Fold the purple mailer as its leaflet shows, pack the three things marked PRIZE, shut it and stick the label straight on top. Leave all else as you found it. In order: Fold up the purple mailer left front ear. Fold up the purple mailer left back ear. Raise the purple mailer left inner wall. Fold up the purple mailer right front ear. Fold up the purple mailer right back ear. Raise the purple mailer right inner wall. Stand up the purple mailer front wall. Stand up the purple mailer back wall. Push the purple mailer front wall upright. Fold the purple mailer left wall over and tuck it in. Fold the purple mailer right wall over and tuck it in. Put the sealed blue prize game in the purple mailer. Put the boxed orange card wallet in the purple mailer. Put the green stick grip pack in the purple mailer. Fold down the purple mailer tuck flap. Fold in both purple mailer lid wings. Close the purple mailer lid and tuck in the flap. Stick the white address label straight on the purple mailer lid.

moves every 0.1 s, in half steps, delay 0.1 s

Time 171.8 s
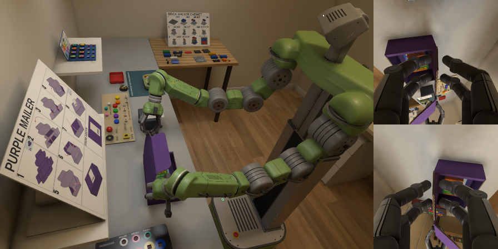C543 R476704447488587452594525521013t518485645i518514645m482513644r482487645e557674483 L492704369469587538405475479016t518517646i518485645m482486645r482515646e581675369

R503516490r500498501e498514496 L498516509
Ri500501500e496508499
hold
hold
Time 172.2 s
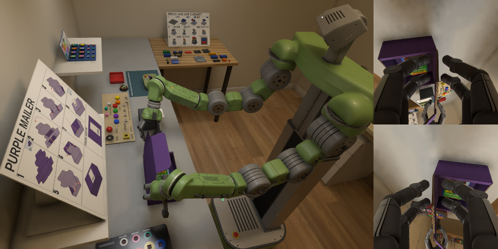C543 R475709444488587452595525521020t518482647i518518647m482518647r482482647e557677481 L491709371469587538405475479019t518518647i518483646m482483646r482518646e581677371

Rt500503500i500497500m500497500r500503500 Lt500496500i500502500m500502500r500497500
Rt500505500i500495500m500495500r500505500 Lt500494500i500504500m500504500r500495500
Rt500505500i500495500m500495500r500505500 Lt500494500i500504500m500505500r500495500
Rt500505500i500494500m500495500r500505500 Lt500494500i500504500m500505500r500495500
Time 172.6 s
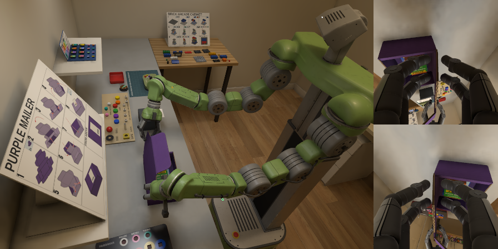C543 R475709444488587452595525521015t518485647i518516647m482516647r482484647e557676481 L491709371469587538405475479015t518515647i518484646m482484646r482516647e581677371

Rt500505500i500494500m500495500r500505500 Lt500494500i500504500m500505500r500495500
Rt500505500i500494500m500495500r500505500 Lt500494500i500505500m500505500r500495500
Rt500505500i500494500m500495500r500506500 Lt500495500i500505500m500505500r500495500
Ri500495500m500495500r500506500 Li500505500m500505500r500495500
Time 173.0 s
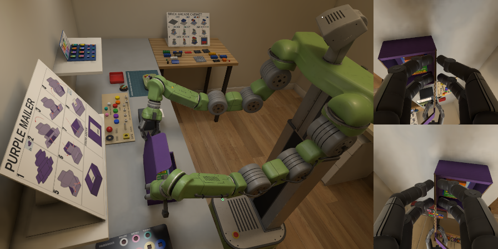C543 R475709444488587452594525521002t518491647i518509647m482510647r482490647e557676481 L491709371469587538405475479003t518508647i518489646m482490647r482510647e581677370

Rt500505497i500492496m500494497r500507496 Lt500495498i500505498m500506498r500495498
Rt500514492i500479488m500481489r500520488 Lt500486492i500518490m500519490r500483490
Rt500522487i500468479m500471481r500531480 Lt500477486i500529481m500530481r500472481
R502498501t500524486i500467478m500469479r500533479 Lt500475484i500533478m500533478r500469479
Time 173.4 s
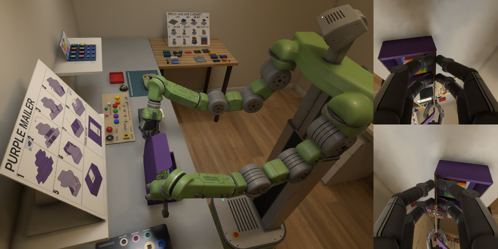C543 R475709444488587452595525521000t518493646i518507647m482507646r482492646e557676481 L491709371469587538405475479000t518506647i518491646m482492647r482506646e581677371

R503498503500502500500r500532479 L504498501500498500500i500532480m500532479r500470481
R509498502497514497500i500467478e504520501 L509498502503486500500t500477486e500498500
R512500502495526496500r500531480 L512498502506474500500
R514502502493532496500 L515500504508468499500
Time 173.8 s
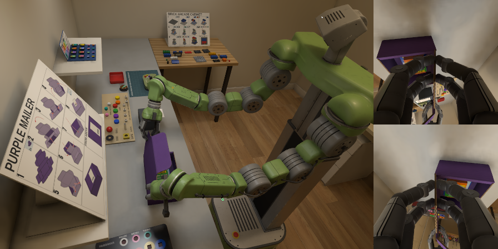C543 R475709444486587452596524516000t518494646i518506646m482506645r482493646e558678481 L491709371468587538406476475000t518504646i518492646m482493646r482505645e582678371

R514500502493532496500 L513500506508466499500
R513500500492532494500 L512500507508468499500
R513500497492532494500 L512500507508468499500
R515502497493532496500 L512502507508468499500
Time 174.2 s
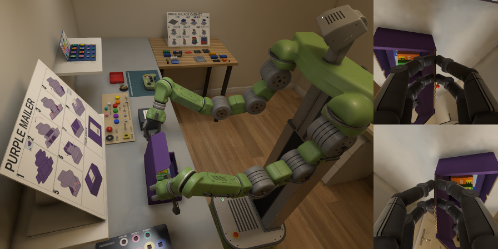C543 R478709445478585452597521492000t518494646i518506646m482506645r482494646e563685482 L493709372459585534415478452000t518505646i518492646m482492646r482505645e587684373

R515502497494534498500 L512500510508466499500
R517502496494534498500 L512500510507466501500
R515502494493532499500 L512502510507468501500
R515502494491532498500 L511502512509468502500
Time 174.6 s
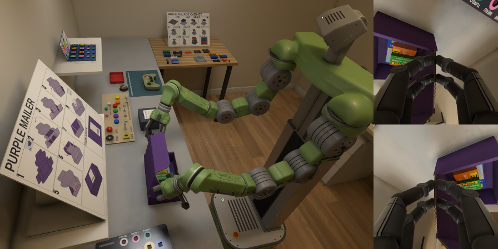C543 R480710444468583455593518467000t518494646i518506646m482506645r482494646e570690481 L495710373452583527430482431000t518505646i518492646m482492646r482505645e593690377

R515502494491532498500 L510500513509466502500
R514502493493532499500 L510500513507466501500
R513500490493534499500 L510500513506468502500
R513500490493534499500 L508500512506468502500
